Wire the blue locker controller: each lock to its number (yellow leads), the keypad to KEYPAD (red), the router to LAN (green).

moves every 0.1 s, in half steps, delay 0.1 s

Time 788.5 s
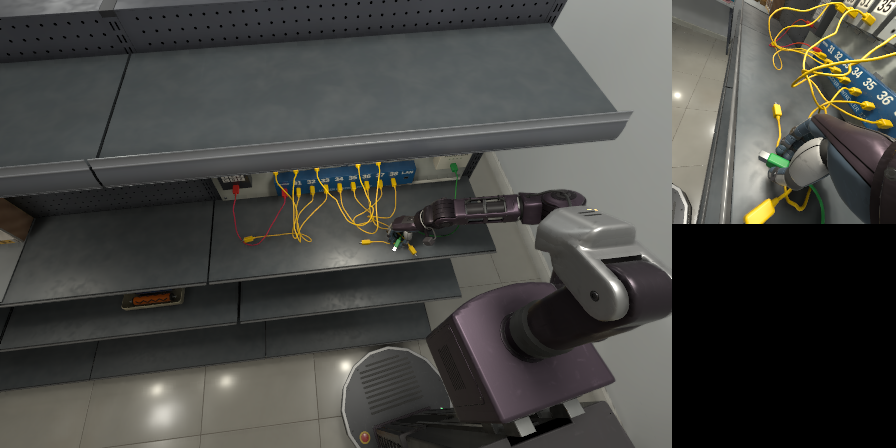C561 R547731365494598479413505549015t513526605i518553606m503553606r489554602l477556592e632666352

Rt500505500i500494500m500493500r500495500l500495500
Rt500501500m500493499r500495500l500495500
Rt500506498i500497499m500498499r500493500l500493500
Rt501514495i500495497m500498497
Rt501521492i499492496m501497497
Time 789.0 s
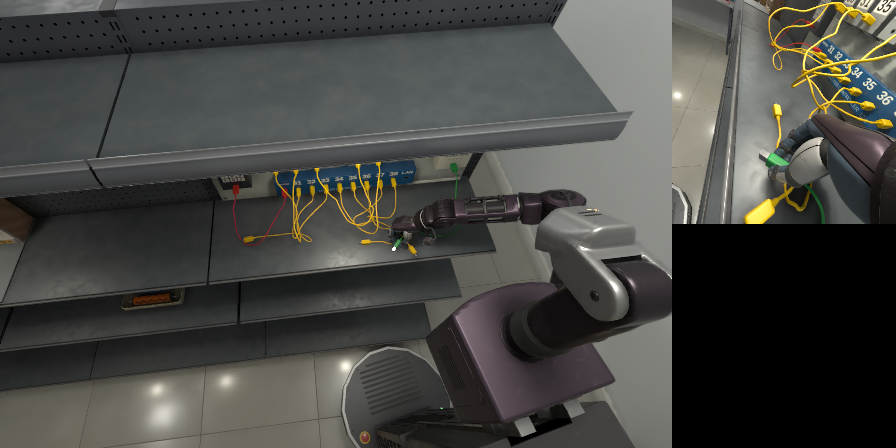C561 R547731365494598479413505549010t513527605i518550606m503548606r489546602l476548592e632666352

Ri499491496m501495497
Rt501517494i499490497
Ri500489496m500493497
hold
hold
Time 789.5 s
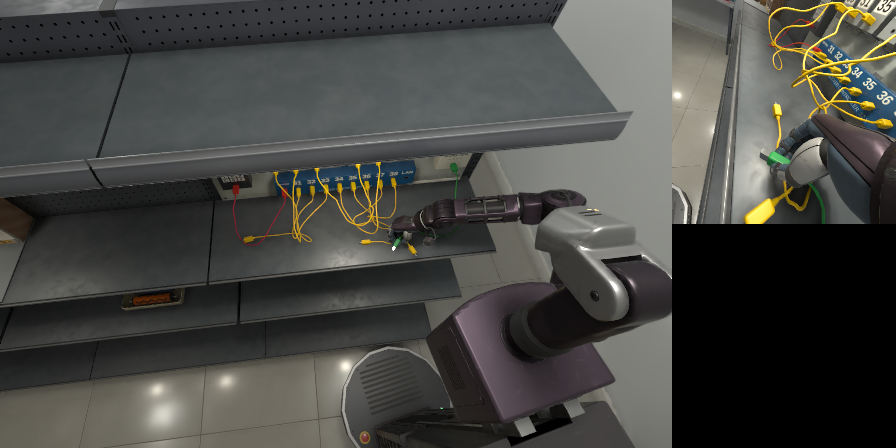C561 R547731365494598479413505549008t513530604i518551605m503550606r489544602l477546592e632666352

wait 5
R499496498t502519493i499488496
R499492498t502519492m501493497
R499488498
R499482498500502500500
R500472500496506502500
